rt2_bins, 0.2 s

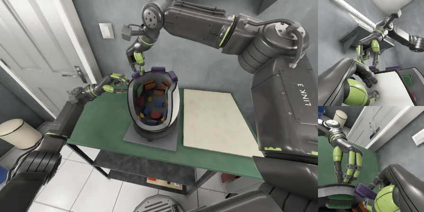R 567 -40 291, 4 -4 -100, 78 62 0, 8, tips 15 31 124, 15 63 126, 7 45 64, -10 43 57, -22 42 52. L 547 22 232, -27 -91 -32, -32 40 -86, 12, tips 15 -33 125, 24 -60 125, 6 -60 125, -10 -40 66, -21 -39 59. Base. Camera 104 -20 501, 71 -18 -68, -24 -97 0

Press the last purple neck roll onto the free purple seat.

0 127 128 130 128 128 128 255 127 119 131 127 137 131 128 128 128 128 128 128 127 128 127 128 128 128 128 128 128 223 128 128 128 128 128 128 128 128 128 128 128 128 128 128 128 128 128 128
